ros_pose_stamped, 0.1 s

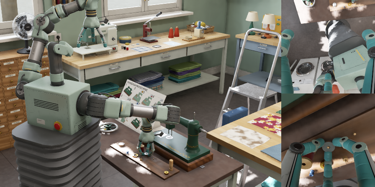R 425 -286 27, 0 0 -100, -98 -21 0, 22, tips 0 -18 147, 17 9 146, -18 10 147. L 374 27 664, 0 0 -100, 0 -100 0, 142, tips 0 82 147, 71 -41 147, -71 -41 147. Base. Camera -1290 -1135 1150, 83 43 -36, 46 -89 0
right_pose: {position: {x: 0.4246, y: -0.2864, z: 0.0272}, orientation: {x: -0.777, y: 0.630, z: 0.002, w: 0.000}}
right_gripper: {position: 0.0224}
right_thumb: {thumb_x: 0.0000, thumb_y: -0.0175, thumb_z: 0.1469}
right_index: {index_x: 0.0170, index_y: 0.0094, index_z: 0.1463}
right_middle: {middle_x: -0.0178, middle_y: 0.0102, middle_z: 0.1469}
left_pose: {position: {x: 0.3742, y: 0.0265, z: 0.6636}, orientation: {x: -1.000, y: 0.000, z: 0.001, w: 0.001}}
left_gripper: {position: 0.1421}
left_thumb: {thumb_x: 0.0000, thumb_y: 0.0820, thumb_z: 0.1466}
left_index: {index_x: 0.0711, index_y: -0.0410, index_z: 0.1465}
left_middle: {middle_x: -0.0711, middle_y: -0.0410, middle_z: 0.1465}
base: {forward: 0.0000, left: 0.0000, turn_left: 0.000}

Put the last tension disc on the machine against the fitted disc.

right_pose: {position: {x: 0.4248, y: -0.2878, z: 0.0425}, orientation: {x: -0.777, y: 0.630, z: 0.001, w: 0.000}}
right_gripper: {position: 0.0079}
right_thumb: {thumb_x: 0.0000, thumb_y: -0.0127, thumb_z: 0.1452}
right_index: {index_x: 0.0117, index_y: 0.0067, index_z: 0.1441}
right_middle: {middle_x: -0.0119, middle_y: 0.0068, middle_z: 0.1445}
left_pose: {position: {x: 0.3742, y: 0.0266, z: 0.6636}, orientation: {x: -1.000, y: 0.000, z: 0.001, w: 0.001}}
base: {forward: 0.0001, left: -0.0002, turn_left: 0.000}
